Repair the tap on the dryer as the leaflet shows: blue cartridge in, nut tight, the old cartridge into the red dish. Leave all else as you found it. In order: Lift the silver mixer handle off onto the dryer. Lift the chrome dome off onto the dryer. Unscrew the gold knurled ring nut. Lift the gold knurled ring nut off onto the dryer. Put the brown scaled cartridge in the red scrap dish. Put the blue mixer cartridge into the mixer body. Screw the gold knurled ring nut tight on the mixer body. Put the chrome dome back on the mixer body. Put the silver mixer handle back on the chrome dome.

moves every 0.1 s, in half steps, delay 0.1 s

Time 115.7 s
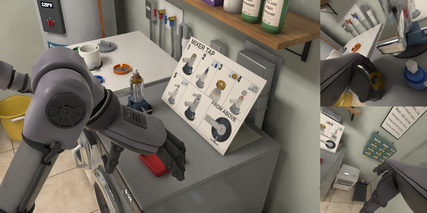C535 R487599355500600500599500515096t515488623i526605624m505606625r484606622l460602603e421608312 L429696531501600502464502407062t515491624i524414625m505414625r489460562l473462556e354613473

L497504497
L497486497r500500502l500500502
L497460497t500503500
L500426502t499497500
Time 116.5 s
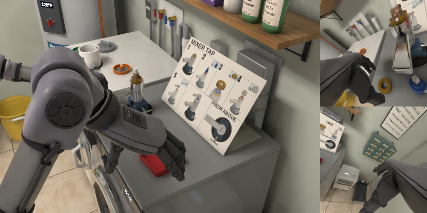C535 R487599355500600500599500515096t515488623i526605624m505606625r484606622l460602603e421608312 L429674531502600503462504408065t515496624i524416625m505416625r489460566l473463560e342605484

L535384501497532503500t500489500i499511500m500511500
L556396498499536504500t500488500i500505500m500505500
L575408498499540504500t500498500i500501500m500501500
L594430497498540501500t500495499i500504499m500504499r500500499l500500499
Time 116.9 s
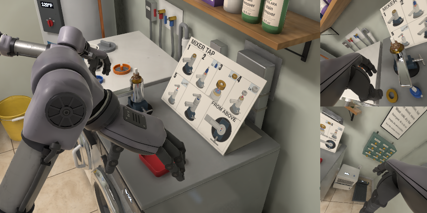C535 R486599355500600500599500515096t515488623i526605624m505606625r484606622l460602603e421608312 L438652531501600502442502419041t515483624i523426625m505426625r489460566l473463560e343595498

L607450500498540501500t500500501i500502500m500502500r500500501l500499500
L616478498498536501500t500496500l500500501
L615498500498532501500t500497500i500501500m500501500r500500501l500500501
L589524498500522500500t501490498i500505499m500505498r500500498l500500498
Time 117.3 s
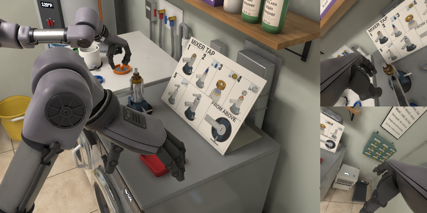C535 R487599355500600500599500515096t515488623i526605624m505606625r484606622l460602603e421608312 L459644531500600500422500437038t515481624i523428625m505428625r489460567l473462560e364602495

L554544497500514498500t500498500i500502500m500502500r500500499l500500499
L517556498t500497501i500503501m500504501
L504556501t499499501i500503501m500503501r500500501l500500501
L500538502t500496500i500505500m500505500
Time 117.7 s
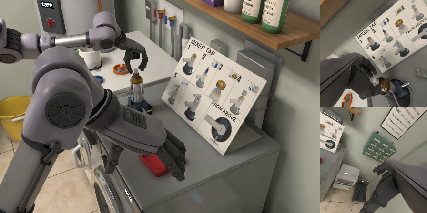C535 R486599355500600500599500515096t515488623i526605624m505606625r484606622l460602603e421608312 L470652531500600500417500445029t515476624i522432626m505432625r489460565l473462559e373607488

Lt500495500i499507500m500505500
L498504501t500495500i499506500m500505500
Lt500501500i499506500m500502500
Lt500493498i500503498m500503498
